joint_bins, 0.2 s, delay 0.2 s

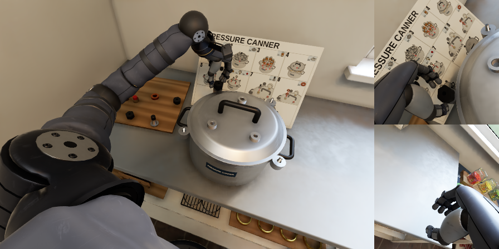R joints 14 42 0 123 47 -90 9, 481 -301 98, 0 0 -100, 96 27 0, 34, tips 16 22 124, 21 71 125, 4 72 125, -13 72 121, -28 74 109. L joints 46 51 -25 106 56 -88 19, 568 312 181, 0 0 -100, -98 18 0, 40, tips 16 -18 125, 24 -72 125, 6 -72 125, -10 -40 66, -21 -39 59. Torso joints 710. Base. Head 41 50. Camera 107 50 557, 49 43 -76, 66 -75 0

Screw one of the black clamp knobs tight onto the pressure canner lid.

130 127 126 128 127 127 129 91 128 128 128 128 128 128 128 128 128 128 128 128 128 128 128 127 129 129 127 129 130 127 89 131 130 129 128 128 128 128 128 128 128 128 128 128 128 128 128 128 128 128 128 128
